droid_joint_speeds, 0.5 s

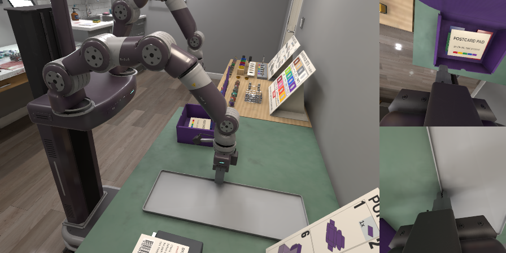R joints 2 58 12 67 0 43 -1, 567 -206 19, 0 0 -100, -2 -100 0, 3. L joints 0 14 19 113 -1 35 1, 396 189 156, 0 1 -100, 0 -100 -1, 0. Torso joints 691. Base. Camera 563 -820 574, -15 85 -51, 98 20 5

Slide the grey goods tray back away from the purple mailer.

[0.00, 0.11, -0.07, -0.15, 0.01, 0.10, -0.03, 0.75, 0.00, 0.00, 0.00, 0.00, 0.00, 0.00, 0.00, 1.00, 0.000, 0.000, 0.000, 0.000]
